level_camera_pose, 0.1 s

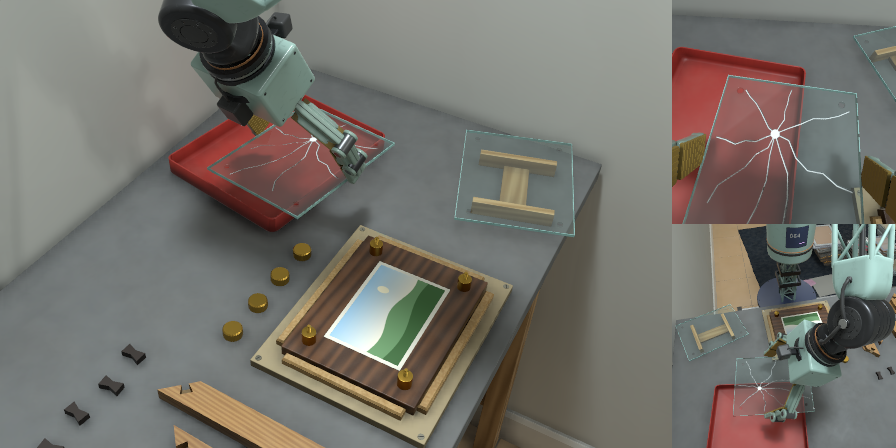R -25 721 946, 33 87 36, 78 -3 -63, 169. Camera 808, 2 68 74, 100 -2 0
R494680487533587536578497437169

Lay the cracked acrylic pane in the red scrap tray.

R489682497532587538577499437160
